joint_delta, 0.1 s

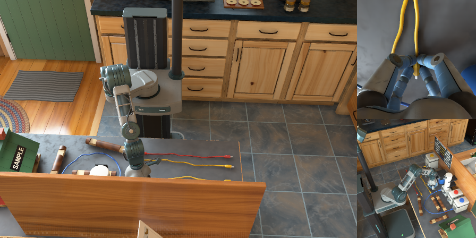R joints 53 -70 44 92 -1 40 38, 586 10 21, 6 3 -100, 94 -34 4, 15, tips 0 -12 160, 14 0 160, 0 22 158, -22 0 158. Torso joints 591. Base. Camera 1458 169 1401, -68 0 -73, -1 100 1

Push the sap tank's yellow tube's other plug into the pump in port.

R500500503500500496500485t500521486i470500479m500473485r527500485 B500500500
